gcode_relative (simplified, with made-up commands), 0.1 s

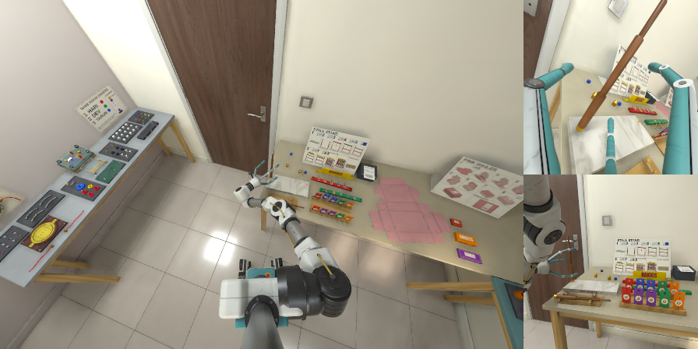R 738 -100 162, 68 -74 -3, -74 -68 3, 157, tips 0 -85 200, 74 43 200, -73 42 200. Base. Camera 48 -4 1196, 53 -1 -85, -3 -100 0

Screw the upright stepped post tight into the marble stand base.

G91 G1 X0.5 Y-0.6 Z4.8 A2.3 B2.2 C-1.2 S139.1
M100 (thumb) 0.0 4.4 0.1
M100 (index) -3.2 -1.7 0.1
M100 (middle) 3.7 -2.1 0.0
